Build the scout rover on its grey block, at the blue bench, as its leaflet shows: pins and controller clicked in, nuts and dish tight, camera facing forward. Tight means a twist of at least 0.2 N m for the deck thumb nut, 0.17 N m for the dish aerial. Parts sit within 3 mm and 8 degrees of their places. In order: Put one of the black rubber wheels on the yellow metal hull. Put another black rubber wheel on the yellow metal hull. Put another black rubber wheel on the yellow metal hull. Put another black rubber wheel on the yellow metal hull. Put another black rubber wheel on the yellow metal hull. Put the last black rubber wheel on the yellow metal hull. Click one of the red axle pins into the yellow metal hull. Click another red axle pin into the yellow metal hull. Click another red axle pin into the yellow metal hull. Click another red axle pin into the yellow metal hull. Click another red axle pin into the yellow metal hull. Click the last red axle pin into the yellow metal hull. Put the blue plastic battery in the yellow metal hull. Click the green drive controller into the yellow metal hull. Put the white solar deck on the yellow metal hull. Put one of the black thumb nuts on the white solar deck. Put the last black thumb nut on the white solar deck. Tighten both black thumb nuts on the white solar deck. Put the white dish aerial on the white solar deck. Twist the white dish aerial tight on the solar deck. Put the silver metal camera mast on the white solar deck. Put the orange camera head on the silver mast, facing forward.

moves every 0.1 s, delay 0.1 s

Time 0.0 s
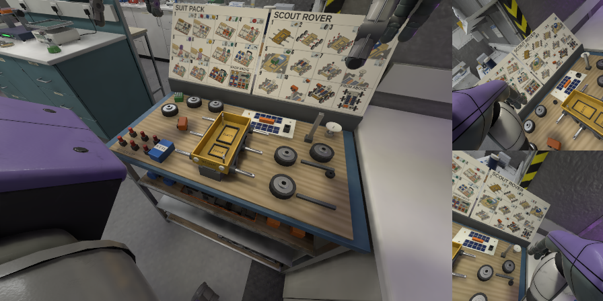C548 R540516299500600500565500576096t515488623i521606624m504606625r487607622e581485233 L455518349500600500435500424096t515512623i521394624m504394625r487393622e393503284 E540548

hold
B500502502
B499507508
B497513516
B495520524
B494525530
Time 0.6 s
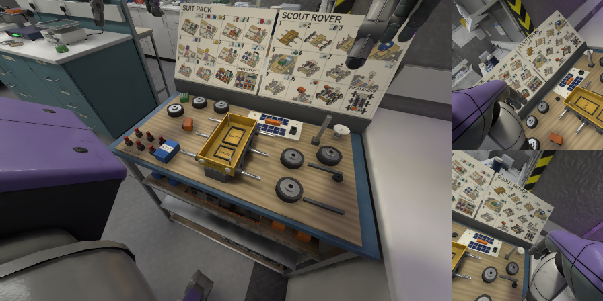C548 R540516299500600500565500576096t515488623i521606624m504606625r487607622e582485232 L455518349500600500435500424096t515512623i521394624m504394625r487393622e394503284 E540548

B493529535
B493533539
B492535541
B492535541
B492534541
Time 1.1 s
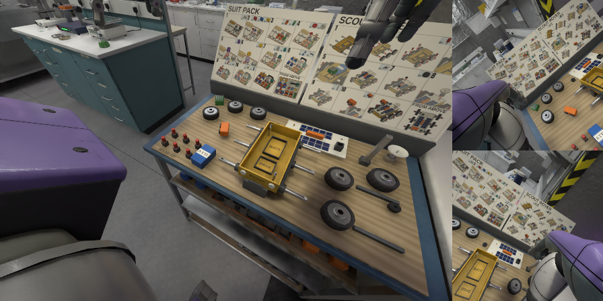C548 R540516299500600500565500576096t515488623i521606624m504606625r487607622e583485231 L455518349500600500435500424096t515512623i521394624m504394625r487393622e396503284 E540548

B493531538
B493528534
B494523528
B496518521
B498511514
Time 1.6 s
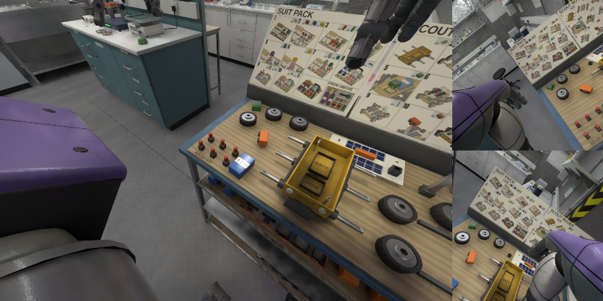C548 R540516299500600500565500576096t515488623i521606624m504606625r487607622e582485232 L455518349500600500435500424096t515512623i521394624m504394625r487393622e395503284 E540548

B499505506
hold
hold
hold
hold
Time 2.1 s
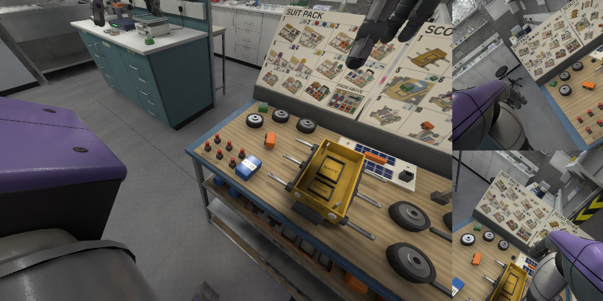C548 R540516299500600500565500576096t515488623i521606624m504606625r487607622e581485234 L455518349500600500435500424096t515512623i521394624m504394625r487393622e393503284 E540548

R500499500
R500493499e500500503 L500494499e499503506
R499484499e500496506 L499485499e498503512
R499479500501500499500e499490505 L499479500501500499500e498497513
R500481500e500487503 L500480500e499493511
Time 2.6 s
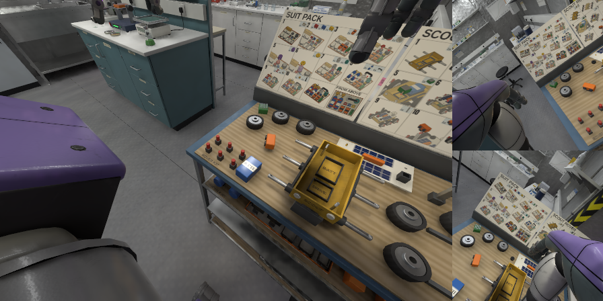C548 R540515300500600500565500576096t515488623i521606624m504606625r487607622e582488235 L456517349500600500435501424096t515512623i521394624m504394625r487393622e394508287 E540548

R501488500500500500500e500492503 L501486500e501495511
R501497502499500501500e501500503 L502496501499500501500e502500509
R501502502 Le502503506
L500501501
hold
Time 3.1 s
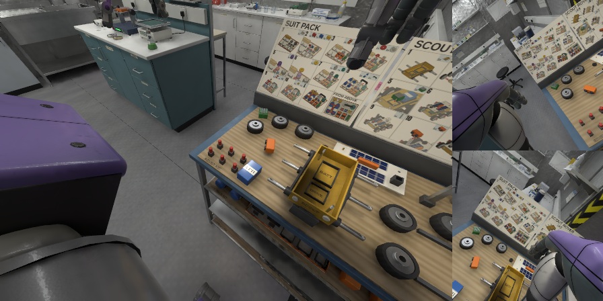C548 R542517302500600500565500576096t515488623i521606624m504606625r487607622e583491238 L457519351500600500435500424096t515512623i521394624m504394625r487393622e395512293 E540548

hold
E498500
E490499
E480498
E478498
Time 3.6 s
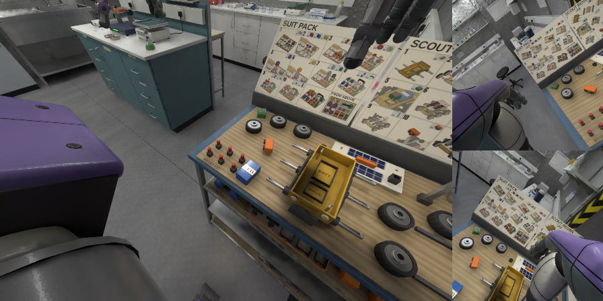C548 R541517302500600500563500578096t515488623i521606624m504606625r487607622e583491240 L455519350500600500437500422096t515512623i521394624m504394625r487393622e394513291 E539548

hold
hold
hold
hold
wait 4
R498501500500500502500
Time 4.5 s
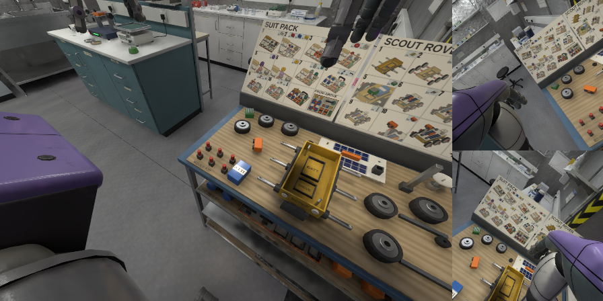C548 R536517305500600500558500582096t515488623i521606624m504606625r487607622e582491245 L447519347500600500442500418096t515512623i521394624m504394625r487393622e390513284 E535548

R494503500499499506500
R490506500499498510500e505504499
R486507500499498513500e506505498
R481508498498499518500e508507498
R477508497497499522500e510510498
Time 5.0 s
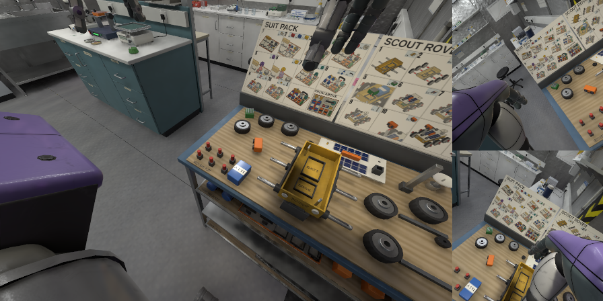C548 R530520305484599498555510583096t515488623i521606624m504606625r487607622e583493245 L447519347500600500442500418096t515512623i521394624m504394625r487393622e390513284 E535548

R473506495497499527500e512512497
R470504494495500531500e514516497
R468497492493502535500e514517497
R467490490491504538500e514517496
R466482489488505543500e516519494
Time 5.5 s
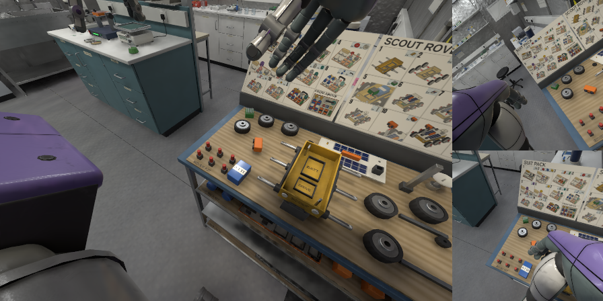C548 R512520301435575491541545579096t515488623i521606624m504606625r487607622e589500244 L447519347500600500442500418096t515512623i521394624m504394625r487393622e390513284 E535548

R471473490486507545500e516520493
R478464492482509548500e516521492
R487455495478510551500e516525492
R499448500475512553500e517525489
R513447507471513554500e517527487
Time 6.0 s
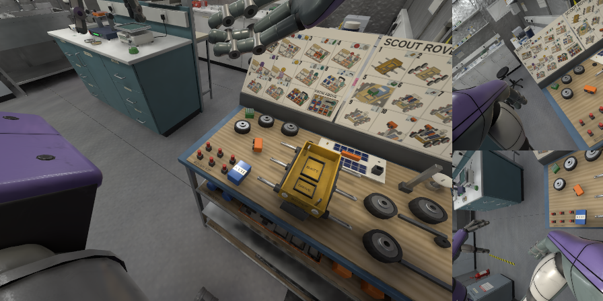C548 R499499297400496494493583555096t515488623i521606624m504606625r487607622e598511240 L447519347500600500442500418096t515512623i521394624m504394625r487393622e390513284 E535548

R528447514468513556500e516528486
R544453523466513557500e515529485
R559463530463513558500e514527483
R572477535460513559500
R581495537460513558500
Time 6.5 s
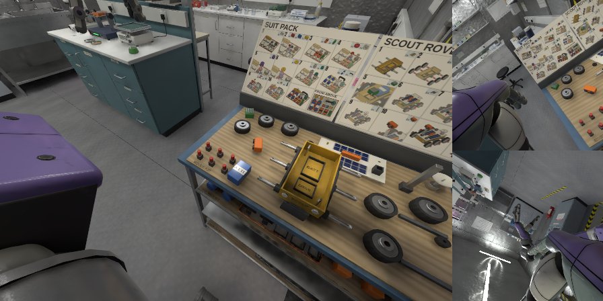C548 R522472310453423544420558517096t515488623i521606624m504606625r487607622e606524233 L447519347500600500442500418096t515512623i521394624m504394625r487393622e390513284 E535548

R584515536460513557500
R586533533458512560500
R578548526457510562500
R567559518457508565500
R553563506460507565500
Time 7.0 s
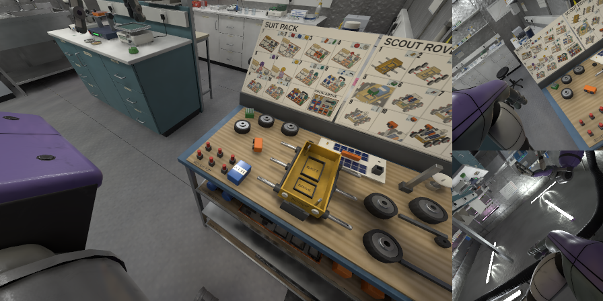C548 R567488328533476591408468525096t515488623i521606624m504606625r487607622e610536222 L447519347500600500442500418096t515512623i521394624m504394625r487393622e390513284 E535548

R547565494464509562500e502522485
R544564482467512555500e502523482
R544563472470515546500e502522477
R543561462471518538500e502520473
R538555456474517529500e501517471
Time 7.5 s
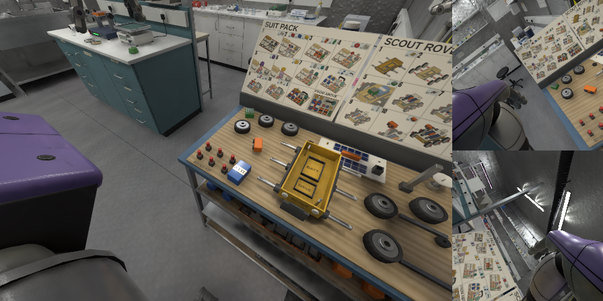C548 R592526319528566570478434572096t515488623i521606624m504606625r487607622e612547212 L447519347500600500442500418096t515512623i521394624m504394625r487393622e390513284 E535548

R532551451475516523500e501515469
R527545449476515518500e500512472
R522540449478513515500e498509475
R517533452480511512500e498506476
R513527455482509509500e498503478
